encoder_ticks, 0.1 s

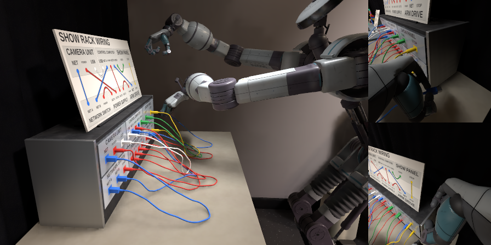R joints 123 47 -66 73 104 -75 17, 873 -238 1269, -16 45 -88, 94 35 0, 21, tips 24 29 133, 25 87 135, 8 54 93. L joints 106 -7 -85 69 32 -105 146, 850 -238 928, 44 -19 -88, -38 -92 0, 3, tips 25 -41 133, 27 -71 136, 9 -57 77. Torso joints 421. Base. Camera 617 1161 1275, 8 -96 -26, -100 -8 -1
3449,2578,1292,2879,3234,1198,2243,21,24,29,133,25,87,135,8,54,93,3250,1972,1076,2832,2409,857,3711,3,25,-41,133,27,-71,136,9,-57,77,421,0,0,2048

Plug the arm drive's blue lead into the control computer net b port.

3450,2584,1293,2889,3233,1200,2248,21,24,29,134,25,86,135,8,54,93,3251,1974,1076,2841,2408,852,3715,0,27,-52,128,29,-59,128,9,-57,77,421,-42,1,2045
